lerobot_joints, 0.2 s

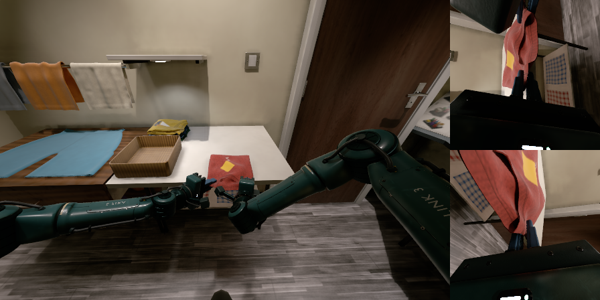R joints 95 13 -130 106 -163 91 42, 554 -97 10, 93 -21 -30, 29 -7 95, 8. L joints 69 42 -96 107 -11 -28 -2, 553 37 11, 74 -60 -31, -24 19 -95, 7. Torso joints 254. Base. Head -1 31. Camera 118 -2 425, 85 -2 -52, -2 -100 0
{"right_j1.pos": 95.0, "right_j2.pos": 13.3, "right_j3.pos": -130.5, "right_j4.pos": 106.1, "right_j5.pos": -163.1, "right_j6.pos": 91.0, "right_j7.pos": 42.1, "right_grip.pos": 8, "left_j1.pos": 68.8, "left_j2.pos": 42.3, "left_j3.pos": -96.5, "left_j4.pos": 106.6, "left_j5.pos": -10.8, "left_j6.pos": -27.9, "left_j7.pos": -2.2, "left_grip.pos": 7, "t1.pos": 254.3, "forward.pos": 0.0, "left.pos": 0.0, "turn_left.pos": 0.0, "pan.pos": -1.2, "tilt.pos": 31.4}

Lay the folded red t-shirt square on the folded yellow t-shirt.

{"right_j1.pos": 96.7, "right_j2.pos": 14.1, "right_j3.pos": -129.4, "right_j4.pos": 107.0, "right_j5.pos": -161.7, "right_j6.pos": 90.3, "right_j7.pos": 40.7, "right_grip.pos": 5, "left_j1.pos": 72.2, "left_j2.pos": 42.5, "left_j3.pos": -98.0, "left_j4.pos": 107.5, "left_j5.pos": -6.7, "left_j6.pos": -28.2, "left_j7.pos": -3.5, "left_grip.pos": 4, "t1.pos": 254.0, "forward.pos": 0.1, "left.pos": 0.0, "turn_left.pos": 0.0, "pan.pos": -1.2, "tilt.pos": 31.4}
